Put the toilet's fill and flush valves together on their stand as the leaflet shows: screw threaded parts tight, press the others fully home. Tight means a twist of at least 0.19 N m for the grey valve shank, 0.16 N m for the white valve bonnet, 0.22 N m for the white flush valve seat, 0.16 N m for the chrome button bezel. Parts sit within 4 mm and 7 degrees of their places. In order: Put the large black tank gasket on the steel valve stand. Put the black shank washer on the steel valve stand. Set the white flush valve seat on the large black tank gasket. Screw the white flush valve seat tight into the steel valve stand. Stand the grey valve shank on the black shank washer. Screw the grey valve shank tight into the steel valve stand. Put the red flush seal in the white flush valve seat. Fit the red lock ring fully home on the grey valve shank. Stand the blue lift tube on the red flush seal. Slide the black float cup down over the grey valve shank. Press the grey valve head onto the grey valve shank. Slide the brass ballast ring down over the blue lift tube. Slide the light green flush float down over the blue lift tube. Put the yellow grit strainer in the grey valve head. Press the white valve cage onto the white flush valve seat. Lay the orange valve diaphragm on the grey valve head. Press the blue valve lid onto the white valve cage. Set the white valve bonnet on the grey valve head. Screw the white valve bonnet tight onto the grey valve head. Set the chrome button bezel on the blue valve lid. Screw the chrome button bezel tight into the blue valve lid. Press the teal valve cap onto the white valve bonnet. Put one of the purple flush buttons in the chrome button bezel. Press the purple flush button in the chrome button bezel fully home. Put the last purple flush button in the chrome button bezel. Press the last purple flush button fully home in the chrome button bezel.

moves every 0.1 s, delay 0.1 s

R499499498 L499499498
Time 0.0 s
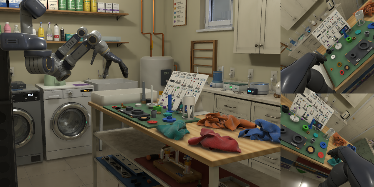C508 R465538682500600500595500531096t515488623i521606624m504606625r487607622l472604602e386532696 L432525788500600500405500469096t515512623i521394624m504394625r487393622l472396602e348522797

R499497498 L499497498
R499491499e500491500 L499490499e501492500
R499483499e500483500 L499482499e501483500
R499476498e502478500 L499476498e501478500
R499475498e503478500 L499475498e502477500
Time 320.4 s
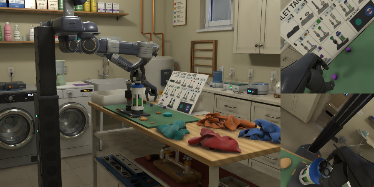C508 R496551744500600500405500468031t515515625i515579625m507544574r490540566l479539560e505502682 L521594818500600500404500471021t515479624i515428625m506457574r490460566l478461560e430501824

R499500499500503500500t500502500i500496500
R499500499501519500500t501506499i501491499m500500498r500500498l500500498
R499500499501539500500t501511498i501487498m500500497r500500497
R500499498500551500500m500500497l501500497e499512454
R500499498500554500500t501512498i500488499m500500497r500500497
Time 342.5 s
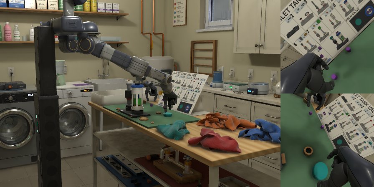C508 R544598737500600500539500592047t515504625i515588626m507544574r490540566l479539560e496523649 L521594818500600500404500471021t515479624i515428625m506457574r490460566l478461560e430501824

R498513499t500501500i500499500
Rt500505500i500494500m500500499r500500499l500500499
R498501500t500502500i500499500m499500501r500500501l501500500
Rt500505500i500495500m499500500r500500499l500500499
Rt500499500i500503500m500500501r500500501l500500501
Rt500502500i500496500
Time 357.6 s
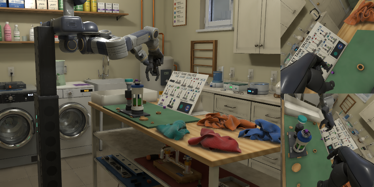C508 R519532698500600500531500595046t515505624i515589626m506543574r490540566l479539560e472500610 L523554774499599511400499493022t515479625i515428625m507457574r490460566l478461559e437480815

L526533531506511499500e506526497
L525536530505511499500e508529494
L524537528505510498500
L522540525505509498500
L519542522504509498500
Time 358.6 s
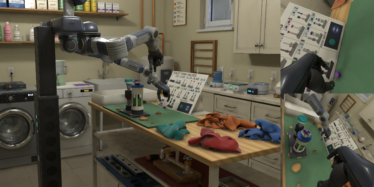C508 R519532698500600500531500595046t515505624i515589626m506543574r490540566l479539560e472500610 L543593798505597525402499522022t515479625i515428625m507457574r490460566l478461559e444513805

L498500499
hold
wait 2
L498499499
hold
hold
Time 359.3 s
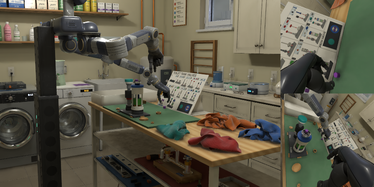C508 R519532698500600500531500595046t515505624i515589626m506543574r490540566l479539560e472500610 L544594797505597525403499522022t515479625i515428625m507457574r490460566l478461559e444514804

hold
L498511499t500494500i500504501
L498523499
L498522499i500505500
L499512500t500495499i500505499
L498505500t500500499i500502500
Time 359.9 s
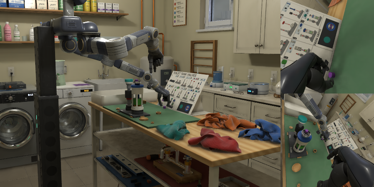C508 R519532698500600500531500595046t515505624i515589626m506543574r490540566l479539560e472500610 L544601797505597525403499522015t515473625i515431626m507457574r490460566l478461559e445519800

hold
Lt500502500
hold
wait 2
Lt500496500i500507499
hold
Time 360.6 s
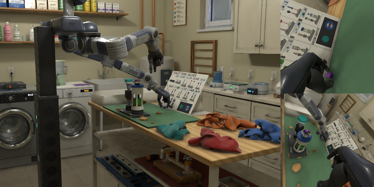C508 R519532698500600500531500595046t515505624i515589626m506543574r490540566l479539560e472500610 L544603797505597525403499522013t515473624i515433626m507457574r490460566l478461559e445520799

Lt500496501i501507500
Lt500496500i500504500
Lt500499500i500501500
Lt501495498i501505498m500500499r500500499
Lt501491497i502509496m500500497r500500497l501500497
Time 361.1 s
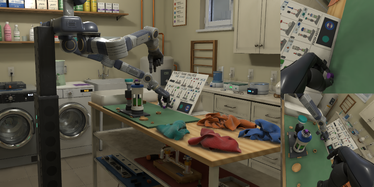C508 R519532698500600500531500595046t515505624i515589626m506543574r490540566l479539560e472500610 L544603797505597525403499523007t515470625i515440626m507457574r490460566l478461559e445520799

hold
Lt501490497i501509497m500500497r500500497
Lm500500497r500500497l501499498
Lm500500497l501499498
Lm500500497r500500497l500500498
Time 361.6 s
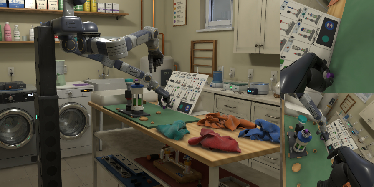C508 R519532698500600500531500595046t515505624i515589626m506543574r490540566l479539560e472500610 L544603797505597525403499522005t515468624i516440625m507456570r490460561l479460555e445520799

Lm500500497r500500497l500500498
L497489499
L496473498500499499500i502510497m500500497r500499497l500499498
L493461493500497499500e498467521
L486457486500496500500m500500497e499461520
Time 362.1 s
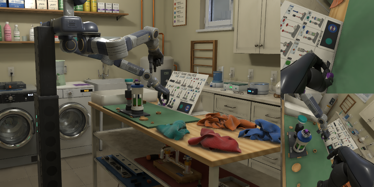C508 R519532698500600500531500595046t515505624i515589626m506543574r490540566l479539560e472500610 L543595796506597525402500521005t515468624i516440625m507456566r490459558l479460552e444517803

L481457480500495501500i501510497m500499498r499499499l500499499e498462516
L478459477500494501500e498464511
L477462474500493500500
L476465472500492500500r500498499
L475466470499492501500
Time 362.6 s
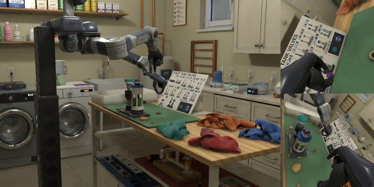C508 R519532698500600500531500595046t515505624i515589626m506543574r490540566l479539560e472500610 L533574784503596526401501511006t515468624i516441625m507455563r490458556l478458551e442496811

L474467469499492501500e502475495
L474469468500492501500e503475492
L473470467500492501500e504479490
L473471466500492500500e505480487
L472473466500492500500e506480484
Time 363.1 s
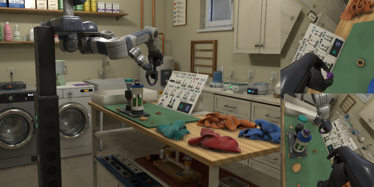C508 R519532698500600500531500595046t515505624i515589626m506543574r490540566l479539560e472499610 L519557768499597526400500496006t515468624i516441625m507455563r490457556l478458551e442482810

L471474465500493501500
L471475464500493501500
L470478463499494501500e508487479
L469481462499495501500e508487477
L473490468500496501500
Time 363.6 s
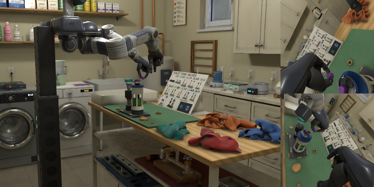C508 R519532698500600500531500595046t515505624i515589626m506543574r490540566l479539560e472500610 L504544749496597525401501483006t515468624i516441625m507455563r490457556l478458551e445473801

L481504478500497501500
L489510488
L495506496
hold
hold
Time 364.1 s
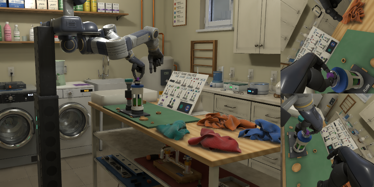C508 R519532698500600500531500595046t515505624i515589626m506543574r490540566l479539560e472499610 L497545740495597525402500480006t515468624i516441625m507455563r490457556l478458551e449472794

L498500500
hold
hold
hold
L499500501
hold
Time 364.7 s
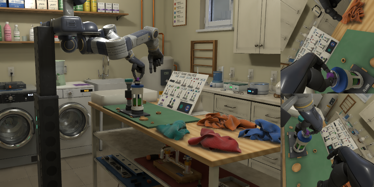C508 R519532698500600500531500595046t515505624i515589626m506543574r490540566l479539560e472499610 L497546740494597525402500480006t515468624i516441625m507455563r490457556l478458551e449473794

hold
hold
L498501500
L498503500
L498505500
L498505500
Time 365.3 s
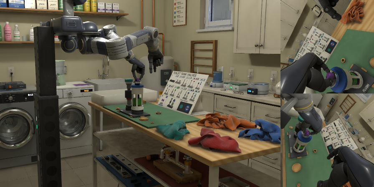C508 R519532698500600500531500595046t515505624i515589626m506543574r490540566l479539560e472500610 L497547740494597525402500480006t515468624i516441625m507455563r490457556l478458551e449473794

L499505500
L499504500
L498503501t500492498
hold
hold
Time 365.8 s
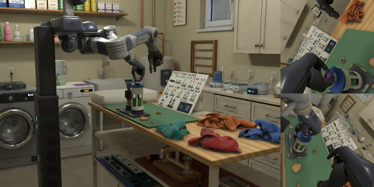C508 R519532698500600500531500595046t515505624i515589626m506543574r490540566l479539560e472499610 L497549740495597525402500480006t515468624i516441625m507455563r490457556l478458551e449475793

L498500501t500494499i501507498
L498499501t500499500i500501500
Lt500501500i500499500
L499497501t500502500i500497500
L501490501t500503500i500496500
